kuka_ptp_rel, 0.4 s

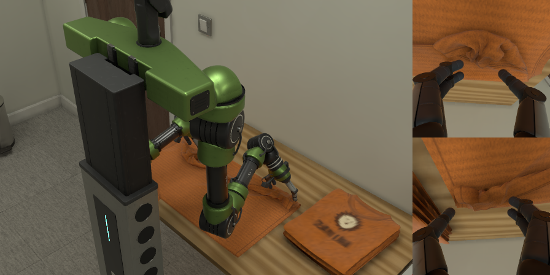R joints -20 -3 112 -45 -103 -77, 484 -168 843, 31 0 -95, -1 100 0, 94, tips 0 -56 145, 12 55 147, -12 55 147. L joints -6 -16 125 -42 -95 -86, 419 264 852, 31 1 -95, -1 100 0, 60, tips 0 39 146, 12 -38 146, -12 -38 147. Torso joints 615. Base. Camera -701 -1036 2109, 55 60 -58, 74 -67 0

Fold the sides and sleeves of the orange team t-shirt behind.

R: PTP_REL {A1 1.04, A2 5.63, A3 -3.29, A4 0.29, A5 -7.81, A6 -7.97}
R: GRIP(94.6)
L: PTP_REL {A1 0.96, A2 8.06, A3 -4.90, A4 -0.95, A5 -8.53, A6 -8.85}
L: GRIP(60.7)
